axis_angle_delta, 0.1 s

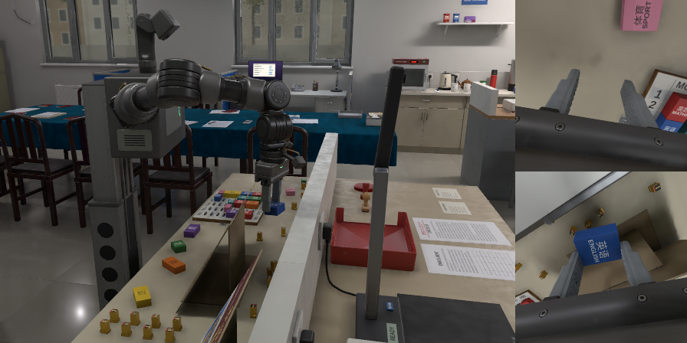R 512 -468 250, -3 1 -100, -40 -92 1, 48. L 473 395 79, 6 -1 -100, -10 -100 0, 54. Base. Camera 572 -1646 678, -8 96 -28, 100 8 0

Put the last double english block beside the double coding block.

right position: 0.3 7.2 1.3; rotation: 0.01 -0.09 1.00 13.1; gripper: 3.9
left position: 3.4 2.9 0.0; rotation: -0.06 -0.98 0.21 2.6
base: 0.0 0.0 0.0
